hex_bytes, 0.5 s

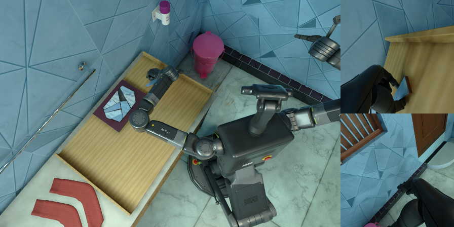R 609 737 619, -19 59 78, 96 29 2, 96, tips 15 -12 123, 21 106 124, 4 106 125, -13 107 122, -28 104 102. L -139 1076 593, -39 89 -23, 51 0 -86, 13, tips 15 -26 125, 15 -66 127, 6 -43 74, -10 -40 66, -22 -39 60. Base. Camera 1103, -3 94 33, 100 3 0

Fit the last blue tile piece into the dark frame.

8017FC8038008008000008008008008008008008008008008008008008008008007747F87608277A886CFFF80E79B7D980684D7D68028097CA8017F97C180C7F17D4800800800
